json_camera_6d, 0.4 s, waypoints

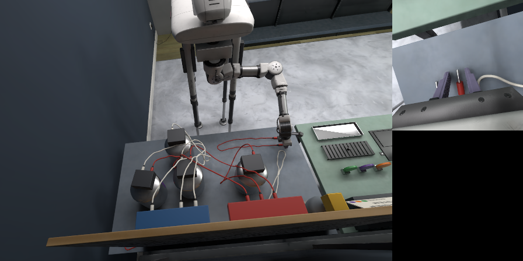R 606 93 1251, 38 49 78, 5 83 -55, 34. Base. Camera 1910, -9 -53 -84
{"arm": {"position": [0.606, 0.093, 1.251], "rotation": [0.925, -0.245, -0.291, 0.049, 0.835, -0.549], "gripper": 0.034}, "base": [0.000, 0.000, 0.000]}

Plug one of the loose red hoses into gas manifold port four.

{"arm": {"position": [0.573, 0.097, 1.253], "rotation": [0.927, -0.210, -0.311, 0.008, 0.840, -0.543], "gripper": 0.034}, "base": [0.000, 0.000, 0.000]}
